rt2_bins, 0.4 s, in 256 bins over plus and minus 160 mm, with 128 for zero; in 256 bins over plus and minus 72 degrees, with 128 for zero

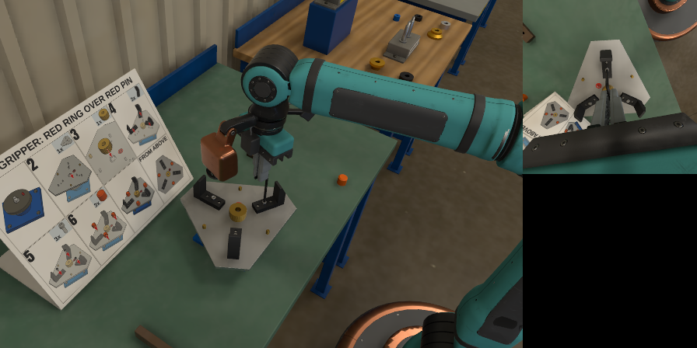R 489 312 186, -4 2 -100, -100 -5 4, 4. Base. Camera 4 715 832, 54 -45 -72, -57 -82 8

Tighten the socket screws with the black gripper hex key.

0 128 128 127 128 128 128 255 128 128 128
